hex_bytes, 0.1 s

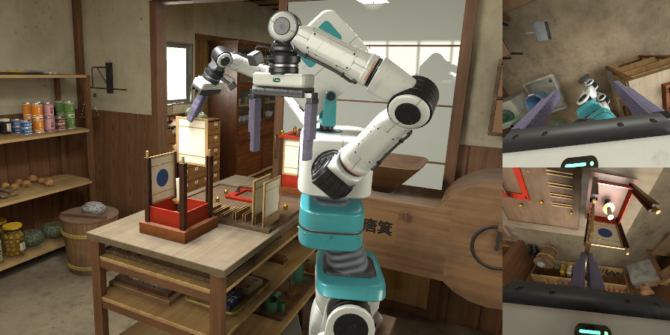R -217 187 1643, -44 86 25, -49 0 -87, 5. L 68 173 950, 0 100 0, -78 0 62, 128. Base. Camera 604, 1 22 98, 100 -3 0

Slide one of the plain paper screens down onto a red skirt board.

8698008B5800800800F53800800800800800800000800800800
